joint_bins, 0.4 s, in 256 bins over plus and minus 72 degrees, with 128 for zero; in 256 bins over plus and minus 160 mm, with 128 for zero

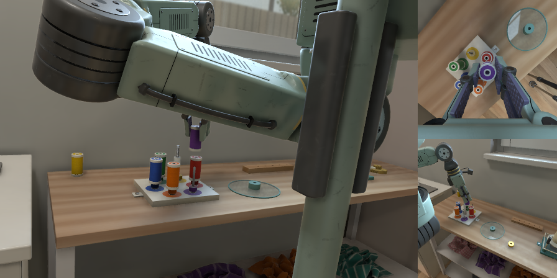R joints -92 98 64 134 66 84 -2, 562 69 158, 22 -22 -95, -71 -71 0, 26. Torso joints 618. Base. Camera -125 406 280, 86 -47 -18, -46 -88 9

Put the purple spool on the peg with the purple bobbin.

120 123 131 135 131 127 130 47 128 128 128 128
